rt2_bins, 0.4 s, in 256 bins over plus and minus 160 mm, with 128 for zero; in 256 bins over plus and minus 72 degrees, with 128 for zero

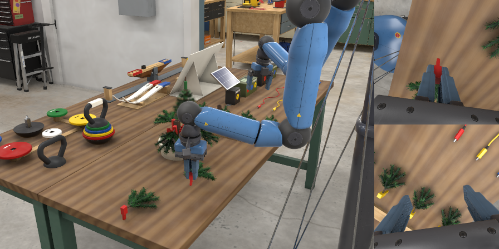R 495 -496 160, 13 0 -99, -67 -74 -9, 94. L 377 324 99, 1 -6 -100, 97 24 -1, 13. Base. Camera -234 1297 763, 50 -77 -39, -84 -54 -1

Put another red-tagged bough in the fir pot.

0 128 128 128 128 128 128 0 158 151 166 157 108 170 255 128 128 128
